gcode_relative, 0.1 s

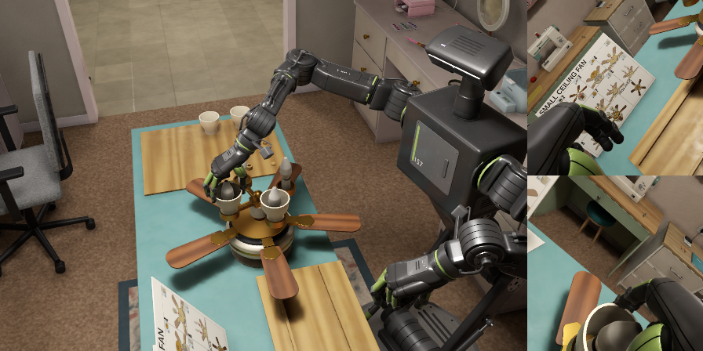R 576 -223 263, 2 3 -100, 99 -10 2, 68, tips 15 8 124, 22 92 127, 6 91 125, -10 43 57, -22 42 52. L 431 347 368, 0 -1 -100, -82 57 -1, 48, tips 15 -15 124, 24 -78 125, 6 -79 126, -9 -40 66, -22 -39 60. Base. Camera 916 843 1220, -30 -72 -63, -91 41 -4

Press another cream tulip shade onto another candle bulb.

T1 G91 G1 X-0.4 Y-0.7 Z-2.5 A0.0 B0.0 C0.0 S52.9
T2 G91 G1 X0.0 Y0.0 Z0.0 A0.0 B0.0 C0.0 S48.6
